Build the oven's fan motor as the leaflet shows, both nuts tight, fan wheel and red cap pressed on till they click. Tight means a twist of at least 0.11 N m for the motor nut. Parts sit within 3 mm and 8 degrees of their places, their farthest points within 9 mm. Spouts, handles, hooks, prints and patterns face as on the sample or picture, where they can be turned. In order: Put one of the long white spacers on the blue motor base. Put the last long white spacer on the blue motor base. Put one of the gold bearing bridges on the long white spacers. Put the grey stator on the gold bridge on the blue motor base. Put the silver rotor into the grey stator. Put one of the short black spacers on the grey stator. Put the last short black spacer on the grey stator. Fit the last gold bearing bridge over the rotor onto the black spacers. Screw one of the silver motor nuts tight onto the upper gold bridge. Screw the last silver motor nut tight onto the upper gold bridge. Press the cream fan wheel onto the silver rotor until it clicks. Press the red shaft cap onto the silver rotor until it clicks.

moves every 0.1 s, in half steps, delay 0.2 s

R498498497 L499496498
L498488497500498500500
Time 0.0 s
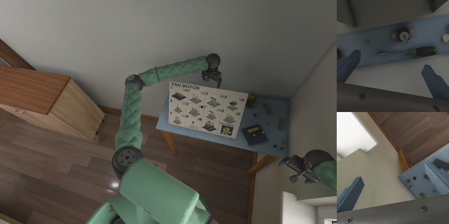C560 R607743289500600500425500566110e612616184 L532767445500600500425500566110e407726427

L499474494498496501500
L499446491497492502500
L500418488495486503500
L500400486493484504500e531458509
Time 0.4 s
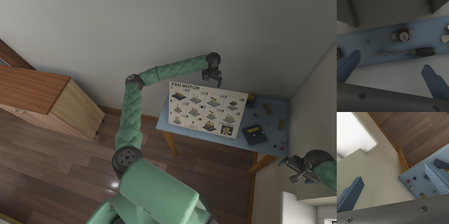C560 R607743289500600500425500566110e612616184 L532764445499600499423500564110e407725427

L502388485493482507500e535432511
L501386483493482507500e532410510
L501388483492482505500e524394508
Re508508516 L500384486490480504500e521394503
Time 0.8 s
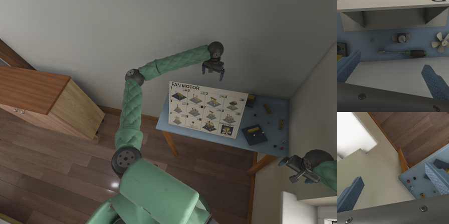C560 R607743289500600500425500566110e612616184 L532743442496600494416500554110e411716429

L499388484490480504500e521404499
R497494499 L500396486493482504500e526410496
L500420488495486503500e525426494
L499440491497490502500e520452494
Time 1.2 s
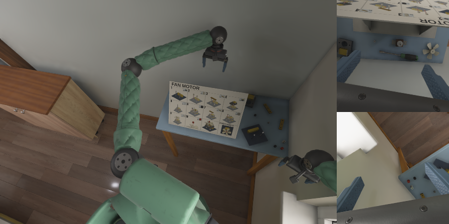C560 R607743289500600500425500566110e612616184 L533720439494599487409500542110e412694429

L499458494496494500500e517470497
L498478497e518482498
hold
L496496498
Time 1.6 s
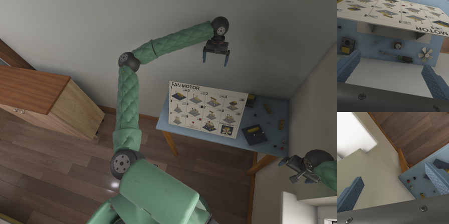C560 R607743289500600500425500566110e612616184 L533709438494598484407500536110e413681428

hold
hold
hold
hold
L497496495
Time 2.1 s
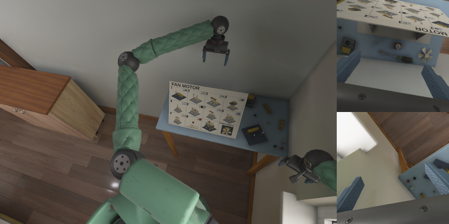C560 R607743289500600500425500566110e612616184 L533709438494598484407500536110e413680428

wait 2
L497496499
hold
E502500
E517498
E545496
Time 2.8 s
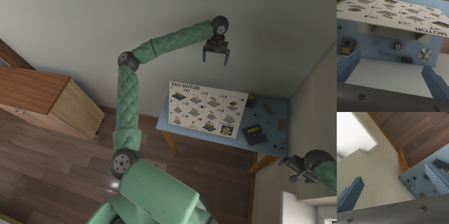C560 R607743289500600500425500566110e612616184 L533709438494598484407500536110e413680428

E580493
E611490
E632487
E641486
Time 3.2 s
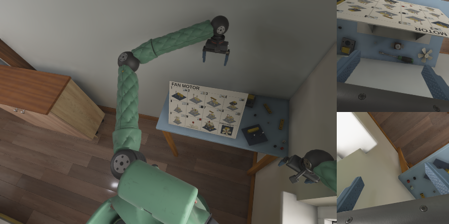C560 R607743289500600500425500566110e612616184 L533709438494598484407500536110e413680428

E636487
E615489
E582493
hold
